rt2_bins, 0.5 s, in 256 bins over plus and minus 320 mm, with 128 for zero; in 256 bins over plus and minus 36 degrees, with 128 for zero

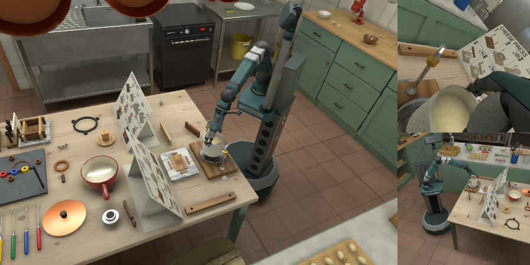R 40 648 165, 0 0 -100, -1 100 0, 96, tips 16 -12 123, 22 107 123, 4 107 125. Base. Camera -434 1636 1201, 37 -64 -68, -82 -57 8

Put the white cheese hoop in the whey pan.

0 125 126 127 128 129 130 17 127 128 128 128 128 128 128 128 128 128 128 128
